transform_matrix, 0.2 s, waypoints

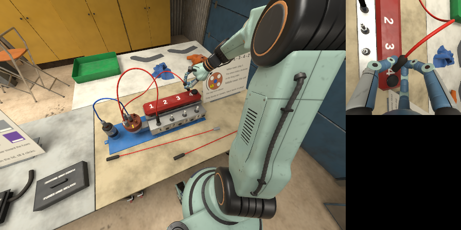R 517 -75 248, 33 49 -81, 90 -43 10, 11, tips 0 -22 150, 5 7 144, -6 7 145. Base. Head -20 55. Camera 38 185 697, 54 -20 -82, -34 -94 0
matrix: 0.303 0.895 0.326 0.517 0.758 -0.434 0.486 -0.075 0.577 0.100 -0.811 0.248; gripper: 0.011; thumb: 0.000 -0.022 0.150; index: 0.005 0.007 0.144; middle: -0.006 0.007 0.145
base: 0.000 0.000 0.000
head: -0.348 0.959

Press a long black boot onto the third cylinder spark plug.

matrix: 0.335 0.860 0.384 0.484 0.649 -0.507 0.567 -0.079 0.683 0.059 -0.728 0.248; gripper: 0.000; thumb: 0.000 -0.003 0.142; index: -0.007 -0.006 0.133; middle: 0.002 -0.001 0.139
